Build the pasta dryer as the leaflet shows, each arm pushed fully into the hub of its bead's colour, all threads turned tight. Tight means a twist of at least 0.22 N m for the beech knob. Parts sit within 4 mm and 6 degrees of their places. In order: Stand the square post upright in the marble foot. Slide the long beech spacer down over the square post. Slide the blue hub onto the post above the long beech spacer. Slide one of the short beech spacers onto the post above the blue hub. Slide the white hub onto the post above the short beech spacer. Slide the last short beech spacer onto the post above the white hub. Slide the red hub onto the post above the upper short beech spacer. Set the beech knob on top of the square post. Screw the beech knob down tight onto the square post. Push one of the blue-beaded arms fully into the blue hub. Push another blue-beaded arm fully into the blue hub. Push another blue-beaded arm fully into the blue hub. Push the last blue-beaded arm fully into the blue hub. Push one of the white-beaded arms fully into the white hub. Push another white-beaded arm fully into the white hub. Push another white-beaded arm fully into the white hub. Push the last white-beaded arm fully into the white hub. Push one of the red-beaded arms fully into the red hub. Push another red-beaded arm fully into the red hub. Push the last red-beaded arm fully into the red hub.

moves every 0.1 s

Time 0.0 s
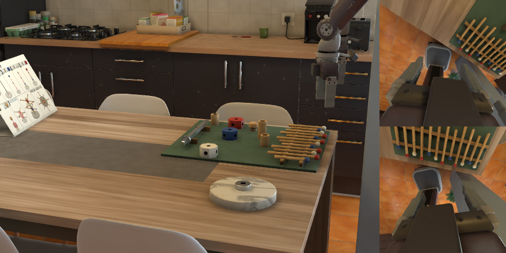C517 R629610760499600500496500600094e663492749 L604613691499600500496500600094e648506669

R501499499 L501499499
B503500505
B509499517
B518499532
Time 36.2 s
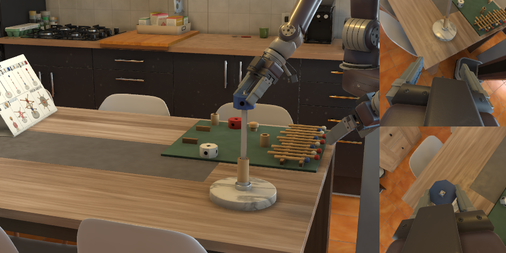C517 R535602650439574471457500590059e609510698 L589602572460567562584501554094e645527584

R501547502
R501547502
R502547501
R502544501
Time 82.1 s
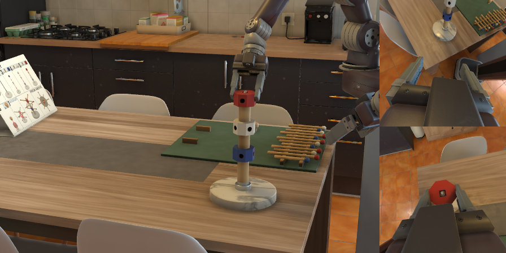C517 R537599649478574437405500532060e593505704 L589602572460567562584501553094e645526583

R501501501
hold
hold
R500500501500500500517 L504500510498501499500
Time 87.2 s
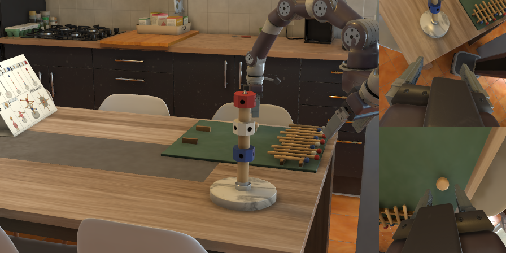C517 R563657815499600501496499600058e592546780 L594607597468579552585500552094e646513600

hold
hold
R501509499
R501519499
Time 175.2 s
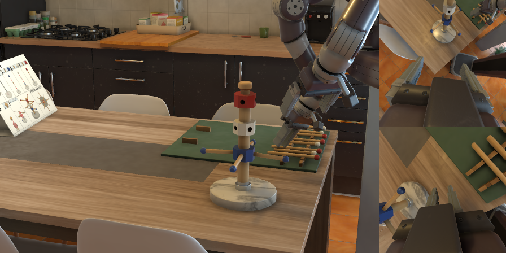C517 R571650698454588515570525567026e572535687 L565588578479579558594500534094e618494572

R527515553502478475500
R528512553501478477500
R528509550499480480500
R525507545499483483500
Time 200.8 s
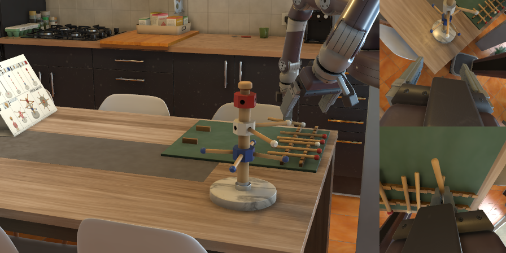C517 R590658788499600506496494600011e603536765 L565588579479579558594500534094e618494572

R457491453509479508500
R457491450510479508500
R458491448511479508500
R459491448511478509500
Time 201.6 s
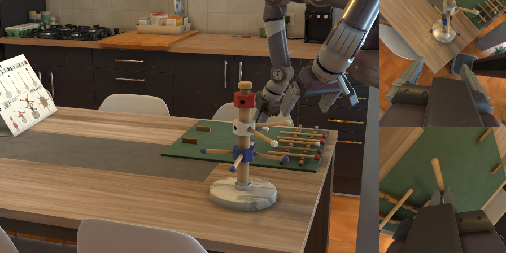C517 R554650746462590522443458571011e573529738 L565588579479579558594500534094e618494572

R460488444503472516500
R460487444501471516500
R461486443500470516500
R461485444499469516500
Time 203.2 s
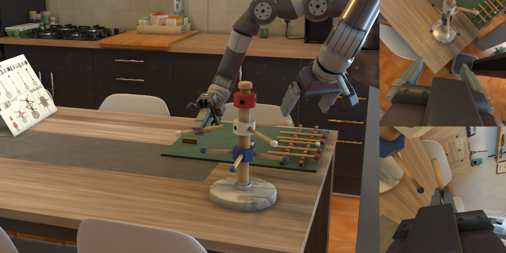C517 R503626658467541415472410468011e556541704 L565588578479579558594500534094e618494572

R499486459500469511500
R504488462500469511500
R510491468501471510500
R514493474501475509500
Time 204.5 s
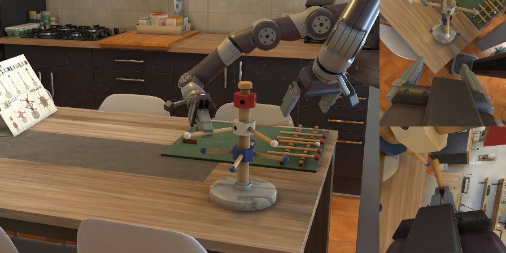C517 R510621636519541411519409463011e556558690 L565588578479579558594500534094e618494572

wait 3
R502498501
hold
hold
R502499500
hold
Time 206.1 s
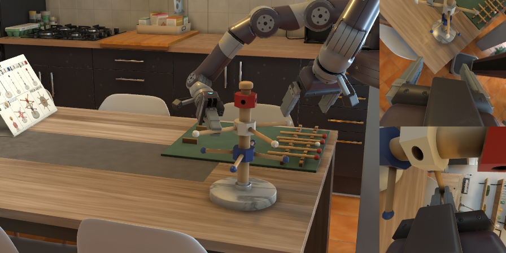C517 R517620639519541411519409463011e555549692 L565588578479579558594500534094e618494572

R511496505499499502500
R508497503
hold
hold
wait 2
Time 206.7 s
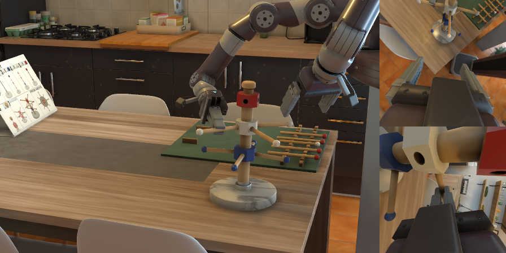C517 R519620640519540410520409464011e555546693 L565588578479579558594500534094e618494572

R501499501500500501519
hold
R501498500500500500500
hold
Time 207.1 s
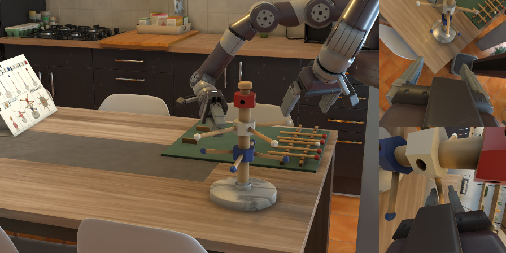C517 R519619641519540410521409464030e555545693 L565588578479579558594500534094e618494572

R499496506
R496492517500501500500
R497492526499505497500
R502497531497512491500
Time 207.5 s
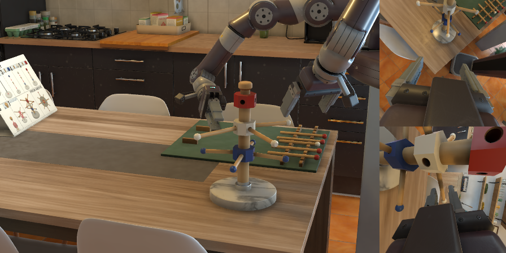C517 R518617648515539409516408464030e555544697 L565588578479579558594500534094e618494572

R508504532496518486500
R514509533496522484500
R516511533496524483496
R518512533495525482500
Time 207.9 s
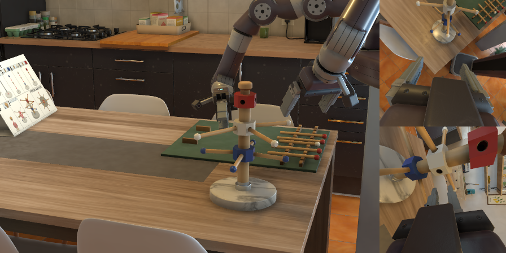C517 R523622663492531405481406471026e557542710 L565588578479579558594500534094e618494572

R519513533495525482500
R520512533496525482500
R521512534496525481500
R522513534496525481500
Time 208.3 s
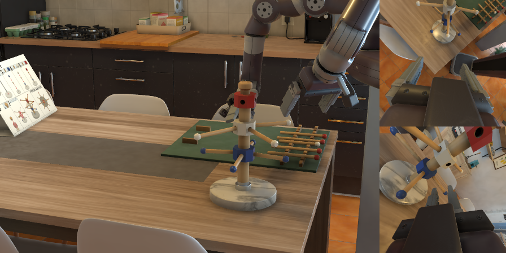C517 R531627677465530411449414491026e562542723 L565588578479579558594500534094e618494572

R522513534496525482500
R522513534497526482500
R523513534497525482500
R524513534497526482500
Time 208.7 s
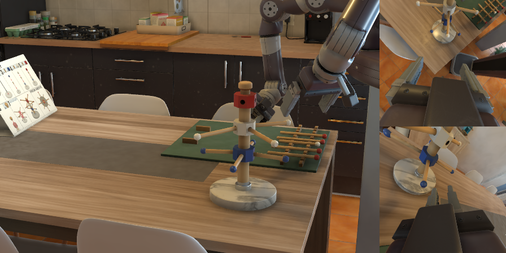C517 R541633692443538427430431519026e571542736 L565588579479579558594500534094e618494572

R525513534496526482500
R525513535496525482500
R526514535497525482500
R527514535497525482500
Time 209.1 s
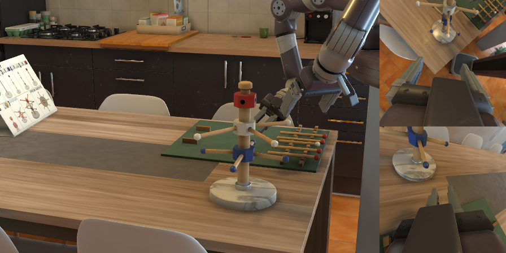C517 R552639707431551449428453551026e581543747 L565588579479579558594500534094e618494572

R527513535497526482500
R528513536497526482500
R529514536497526482500
R531514536497526482500
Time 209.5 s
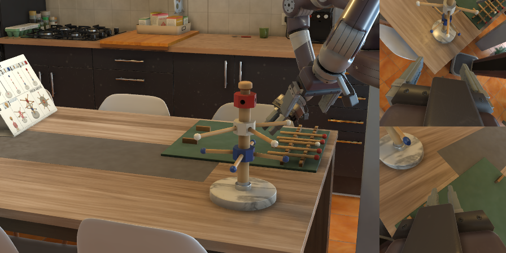C517 R565645722431567472443474578026e593541756 L565588579479579558594500534094e618494572

R532513536497526482500
R532513535496526482500
R533513536496527482500
R534512536497527482500
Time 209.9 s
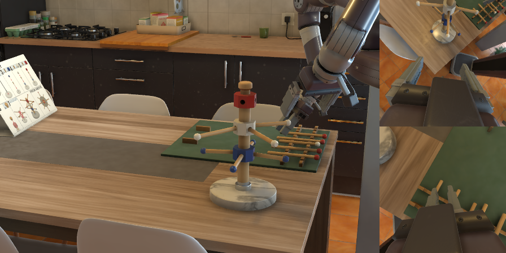C517 R579651737443582492474491596026e603539761 L565588579479579558594500534094e618494572

R534511535497526482500e511491509 Le500501500
R534511534497525482500
R532510531497524484500
R529508529498522485500
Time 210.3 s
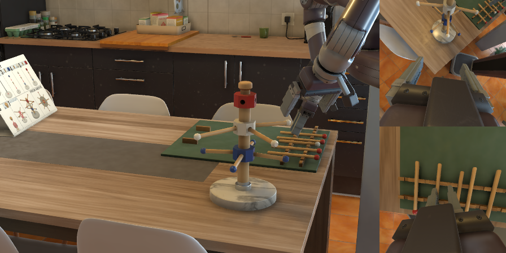C517 R593656750464593504509500600026e609535764 L565588579479579558594500534094e618494572

R525506524498519487500
R520504519498515490500
R515503515499512492500
R510502511500508494500
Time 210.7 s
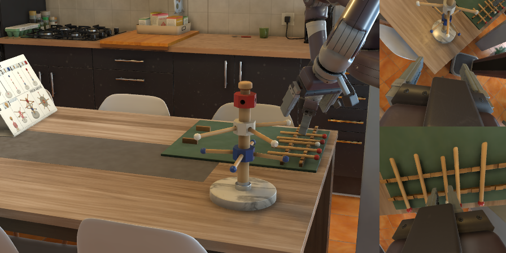C517 R602658757478597507530500595026e611534765 L565588579479579558594500534094e618494572

R506501507500505497500
hold
hold
hold
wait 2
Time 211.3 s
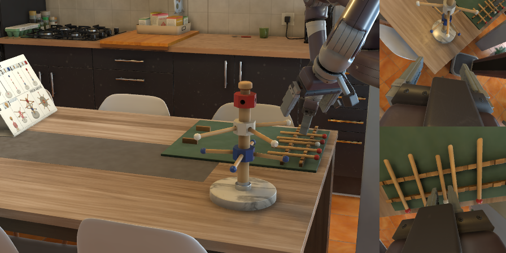C517 R603658758480598507533500595026e611534765 L565588579479579558594500534094e618494572

hold
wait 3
R498509500
R496518501
R495520501
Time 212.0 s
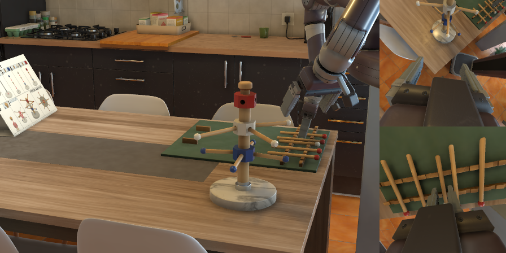C517 R602662759480598507533500595026e610537765 L565588579479579558594500534094e618494572

R496519501
R497517501
R498513501500500500474
R499507500
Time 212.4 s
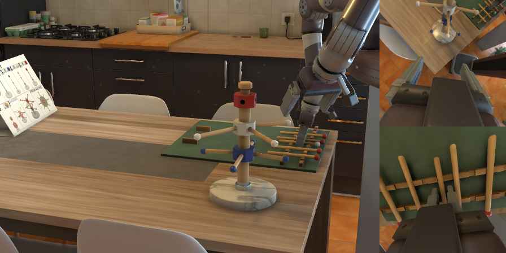C517 R600670759480598507532500595012e608545765 L565588579479579558594500534094e618494572

hold
hold
R500499499
R499489499
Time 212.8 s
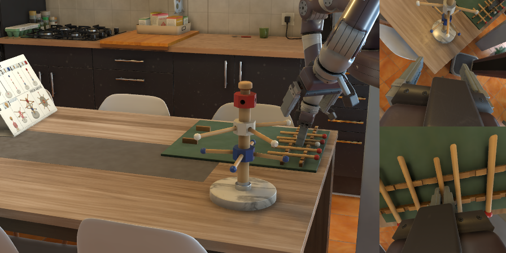C517 R600670759480598507533500595011e608545765 L565588579479579558594500534094e618494572

R497477496501497501500
R487471489503489503500
R476473480504481505500
R468477473504475507500
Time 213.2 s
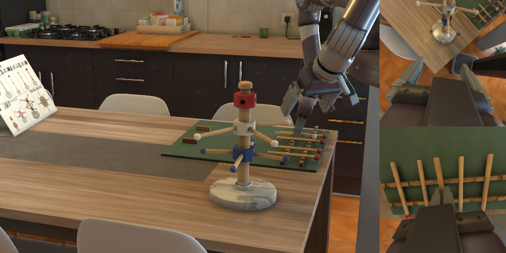C517 R594660755475597508518497598011e603536762 L565588579479579558594500534094e618494572

R463480468505471509500
R460481466505469510500
R460481465505469510500
R461481464505469510500
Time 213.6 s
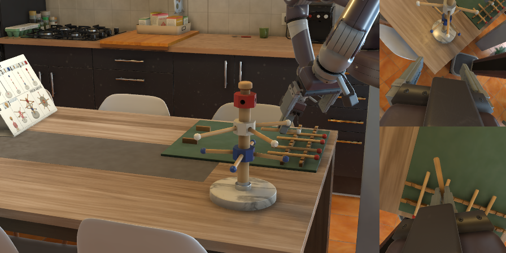C517 R577652742462593502476489596011e590531753 L565588579479579558594500534094e618494572

R462481464506469510500
R463480463506469510500
R463480463506469511500
R464480463506469511500
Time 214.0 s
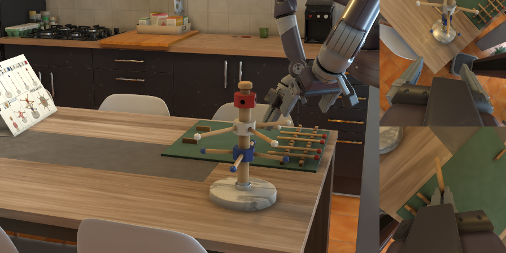C517 R560644727452587491439474575011e579526741 L565588579479579558594500534094e618494572

R464479462506469511500
R464479461506469511500
R464479461507469511500
R465479461507469511500
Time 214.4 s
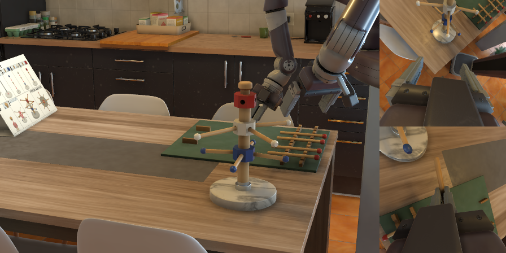C517 R545636711447581476418458539011e571520728 L565588579479579558594500534094e618494572

R467479460507470511500
R468479461507471511500
R469479461508471511500
R472481465507473510500
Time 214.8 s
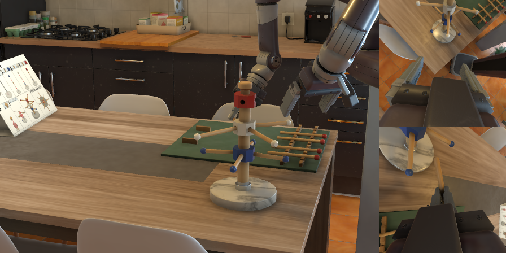C517 R530628695448577463418443498011e567514715 L565588578479579558594500534094e618494572

R477483469506477509500
R483487473505482508500
R488489475504485507500
R497493478502490504500
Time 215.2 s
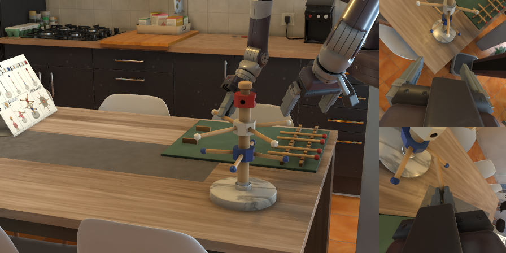C517 R522622682451575455429436470011e565511706 L565588578479579558594500534094e618494572

R503496482501495502500
R504498489
hold
hold
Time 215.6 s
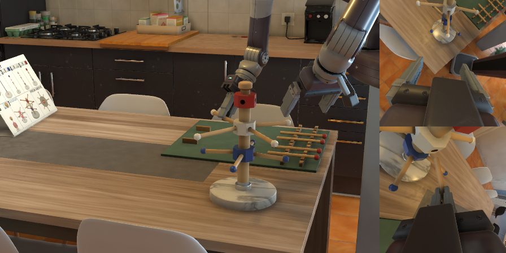C517 R523621677452574453432435467011e565511703 L565588578479579558594500534094e618494572

hold
hold
hold
R504498496
R506497493
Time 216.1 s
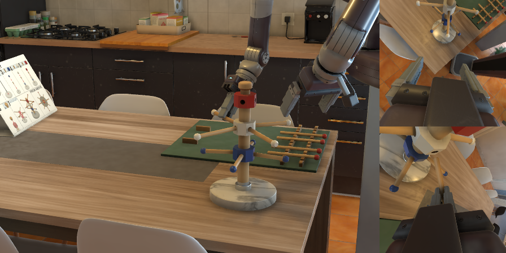C517 R523621676452574454431435467011e565510702 L565588578479579558594500534094e618494572

R506498491
R505499491
R506499491
R507499490
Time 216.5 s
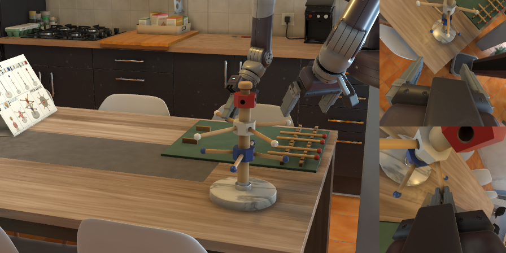C517 R525621672452574454431435467011e566510699 L565588578479579558594500534094e618494572

R506498490501500501500
R505497491502500501500
R504497494502500501500
hold
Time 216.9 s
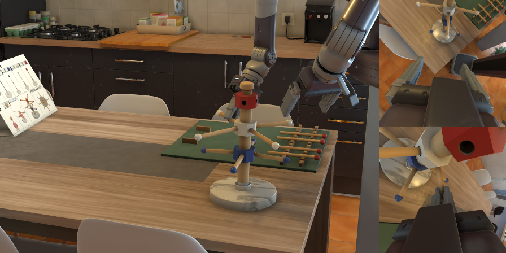C517 R527620669451575456432435465011e566509695 L565588578479579558594500534094e618494572

hold
hold
hold
R501499500500500500519
hold
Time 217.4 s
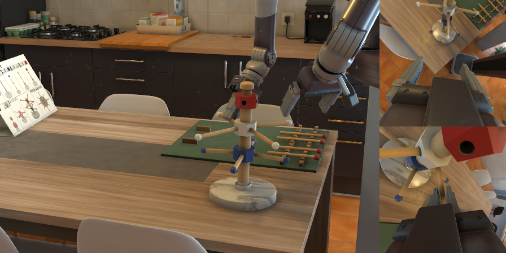C517 R527620669451575455432435465029e566509695 L565588578479579558594500534094e618494572

hold
hold
R504495504
R510486512
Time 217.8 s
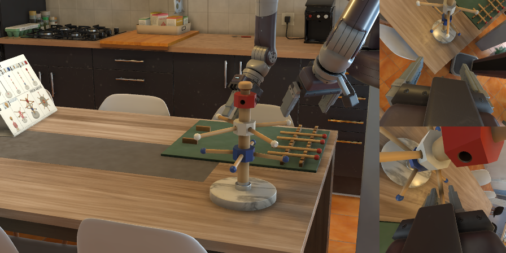C517 R528619670451575455432435465030e567508696 L565588578479579558594500534094e618494572

R517486524498505498500
R523495537494513496500
R527506546491520494500
R529515551490524492500
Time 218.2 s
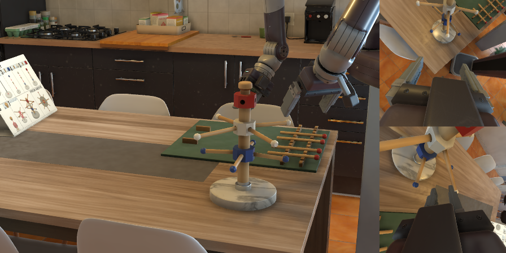C517 R537618686447574459423438487030e570505708 L565588578479579558594500534094e618494572

R531519553489527491496
R533521553489528491500
R534521552490528491500
R534520552490528492500
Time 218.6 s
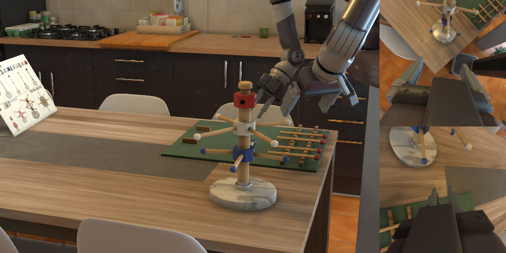C517 R551627709442575469419449528026e576514730 L565588578479579558594500534094e618494572

R535520551490529492500
R536521551490529492500
R537521551491529492500
R538521551491529492500
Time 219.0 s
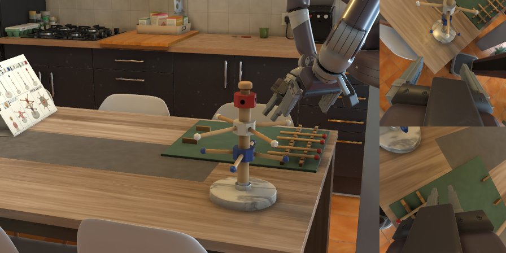C517 R567636730440578482434464566026e592522750 L565588579479579558594500534094e618494572

R539521551491529492500
R539521550491529493500e542515535 Le500501500
R540520549492529493500
R541521549492529493500
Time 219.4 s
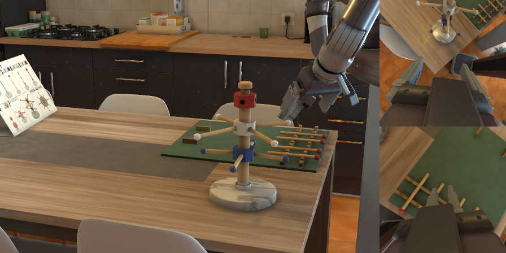C517 R583645751443582496465480592026e612529765 L565588579479579558594500534094e618494572

R542521549492529493500
R543520548492530493500
R541518546492528493500
R539517542493526493500
